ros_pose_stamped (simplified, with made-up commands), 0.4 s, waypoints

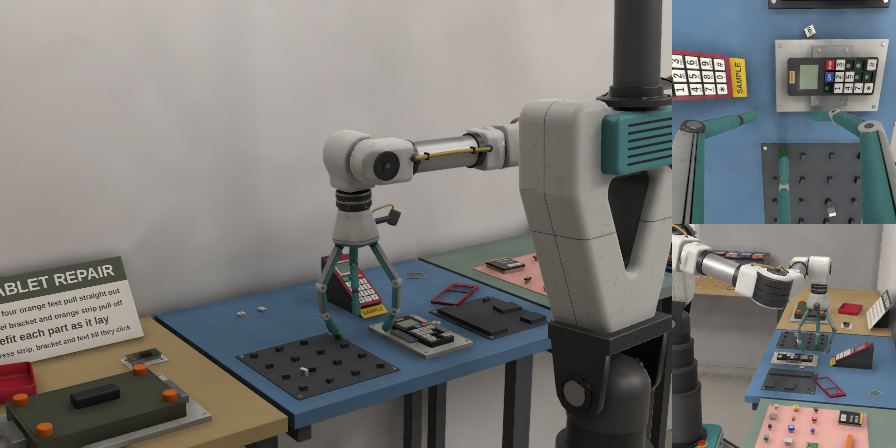R 524 -23 25, 0 -5 -100, -82 56 -2, 85, tips 0 -49 200, 43 25 199, -42 24 199. Base. Camera -651 942 608, 76 -59 -26, -62 -79 -1
pose: {position: {x: 0.5238, y: -0.0230, z: 0.0250}, orientation: {x: 0.466, y: -0.884, z: 0.019, w: 0.012}}
gripper: {position: 0.0851}
thumb: {thumb_x: 0.0000, thumb_y: -0.0490, thumb_z: 0.1996}
index: {index_x: 0.0425, index_y: 0.0246, index_z: 0.1993}
middle: {middle_x: -0.0422, middle_y: 0.0245, middle_z: 0.1992}
base: {forward: 0.0000, left: 0.0000, turn_left: 0.000}

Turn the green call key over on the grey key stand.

pose: {position: {x: 0.5233, y: -0.0233, z: 0.0289}, orientation: {x: 0.466, y: -0.885, z: 0.019, w: 0.012}}
gripper: {position: 0.0853}
index: {index_x: 0.0426, index_y: 0.0247, index_z: 0.1993}
middle: {middle_x: -0.0428, middle_y: 0.0244, middle_z: 0.1993}
base: {forward: 0.0000, left: 0.0001, turn_left: 0.000}
